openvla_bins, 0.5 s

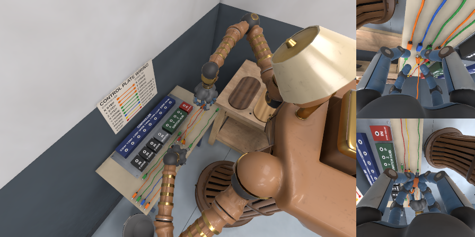R 158 -82 1092, 1 53 85, 17 83 -53, 13, tips 0 -16 175, 16 8 175, 3 16 175, -12 -8 173. L 14 236 1203, 19 7 98, -87 47 13, 43, tips 0 31 179, 31 0 179, 0 -31 179, -31 0 179. Base. Camera 1221, -1 -54 -84

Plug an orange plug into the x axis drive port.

106 148 91 128 128 128 0 128 128 128 128 128 128 127 128 127 128 128 128 128 128 128 128 128 128 56 128 128 128 128 128 128 128 128 128 128 128 128 128 128 128
